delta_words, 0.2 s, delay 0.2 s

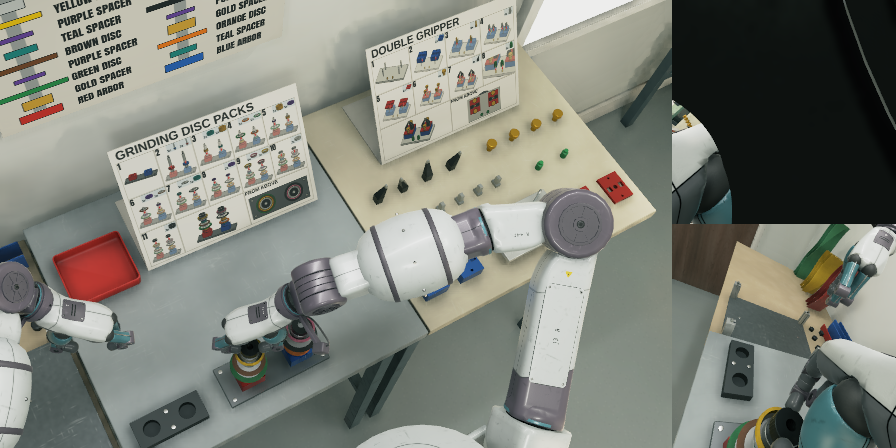R 4 1521 556, 0 100 -1, -100 0 -9, 17, tips 25 32 133, 26 83 135, 8 56 78. L -276 1461 525, 0 100 0, -99 0 -10, 29, tips 24 -24 133, 25 -92 135, 9 -54 92. Base. Camera 1676, 10 87 48, 99 -11 0

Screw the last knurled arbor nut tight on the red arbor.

R right 2 away 2 cw 27 close 15t501517493i503483492m500500500 L away 1 tipaway 0 close 1t500500500i500500500m500500500 B500500500
